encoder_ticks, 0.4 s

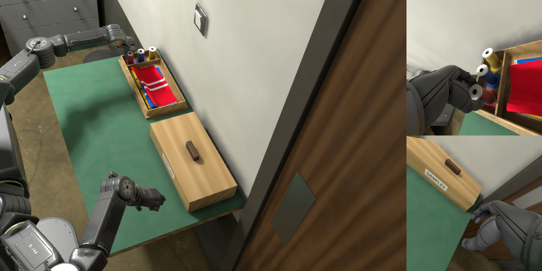R joints 131 71 -125 132 -112 66 -115, 457 -254 153, 0 0 -100, 100 0 0, 45, tips 13 11 104, 20 68 105, 5 68 106, -8 34 55, -18 33 50. L joints 81 53 -80 52 55 -62 52, 648 544 70, 3 2 -100, -69 -72 -3, 24, tips 12 -19 104, 19 -57 105, 6 -54 106, -8 -36 47, -18 -35 43. Torso joints 623. Base. Camera 231 -863 1335, 33 53 -78, 91 -40 11
3540,2858,621,3551,778,2800,741,45,13,11,104,20,68,105,5,68,106,-8,34,55,-18,33,50,2965,2655,1143,2634,2670,1347,2637,24,12,-19,104,19,-57,105,6,-54,106,-8,-36,47,-18,-35,43,623,0,0,2048

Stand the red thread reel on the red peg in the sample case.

3540,2857,621,3550,778,2800,742,45,12,10,104,20,68,105,5,68,106,-8,34,55,-18,33,49,2957,2653,1144,2629,2669,1357,2639,9,14,-32,101,18,-49,103,5,-49,104,-8,-36,47,-18,-35,43,623,0,0,2048
